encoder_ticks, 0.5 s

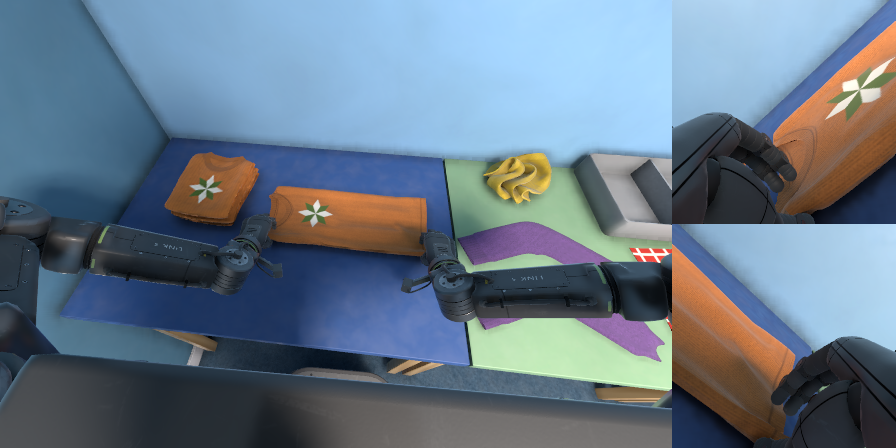R joints 63 50 -119 118 -18 -73 116, 449 -184 807, 36 -1 -93, 93 -3 36, 26, tips 13 20 104, 18 59 105, 4 59 105, -10 59 102, -23 61 91. L joints 66 53 -121 116 -19 -65 117, 464 198 807, 36 -1 -93, -93 3 -36, 26, tips 13 -20 105, 17 -59 105, 3 -58 105, -10 -59 103, -23 -60 92. Torso joints 754. Base. Head 4 57. Camera 123 5 1411, 54 4 -84, 8 -100 0
2765,2619,691,3396,1842,1219,3371,26,13,20,104,18,59,105,4,59,105,-10,59,102,-23,61,91,2802,2646,666,3370,1827,1306,3374,26,13,-20,105,17,-59,105,3,-58,105,-10,-59,103,-23,-60,92,754,0,0,2048,2099,2700

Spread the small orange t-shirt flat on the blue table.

2805,2649,702,3457,1929,1225,3318,27,13,20,104,18,59,105,4,58,105,-10,59,102,-23,61,91,2862,2671,650,3430,1912,1311,3328,26,13,-20,105,17,-59,105,3,-58,105,-10,-59,103,-23,-60,91,754,0,0,2048,2099,2700
